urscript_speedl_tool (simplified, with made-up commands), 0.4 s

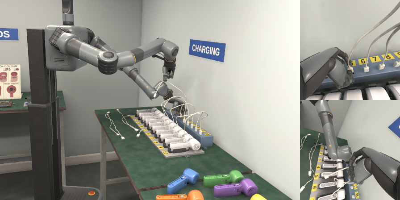R 101 304 1584, -9 100 -1, 21 3 98, 0, tips 18 46 107, 25 58 109, 6 45 64, -14 42 56. L 221 538 1679, 20 92 -34, -84 -2 -54, 0, tips 17 -34 108, 24 -52 109, 6 -45 64, -13 -42 57. Base. Camera 627, 1 25 97, 100 -5 0

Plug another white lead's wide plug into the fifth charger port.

right: speedl(in_tool([-0.001, -0.001, 0.000, 0.00, 0.00, 0.00]), a=5)
right: rq_move(255)
right: set_thumb([0.000, 0.000, 0.000])
right: set_index([0.000, 0.000, 0.000])
right: set_middle([0.000, 0.000, 0.000])
right: set_ring([0.000, 0.000, 0.000])
left: speedl(in_tool([0.001, 0.001, 0.007, -0.01, 0.01, 0.03]), a=5)
left: rq_move(255)
left: set_thumb([0.000, 0.000, 0.000])
left: set_index([0.000, 0.000, 0.000])
left: set_middle([0.000, 0.000, 0.000])
left: set_ring([0.000, 0.000, 0.000])
set_base([0.000, 0.000, 0.000])
